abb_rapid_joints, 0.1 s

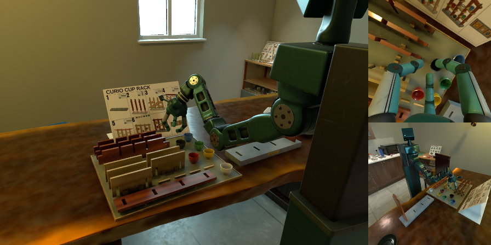R joints -12 50 86 43 -109 110, 618 185 130, 30 7 -95, 17 -98 -2, 30, tips 0 -24 153, 20 12 153, -20 12 152. Torso joints 528. Base. Camera -398 454 605, 88 -28 -39, -29 -96 2
MoveAbsJ [-11.7,49.6,85.6,43.5,-109.4,110.0], vmax, fine, tool0;
g_MoveTo 30.0;
Set_thumb [0.0,-23.5,152.7];
Set_index [20.2,11.7,152.7];
Set_middle [-19.9,11.5,152.0];
Set_torso [528.2];
Set_base [0.0,0.0,0.0];

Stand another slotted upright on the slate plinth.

MoveAbsJ [-16.7,53.0,79.6,39.4,-104.2,119.8], vmax, fine, tool0;
g_MoveTo 29.9;
Set_thumb [0.0,-23.0,152.0];
Set_index [19.8,11.4,151.9];
Set_middle [-20.0,12.1,152.1];
Set_base [0.3,0.0,0.0];
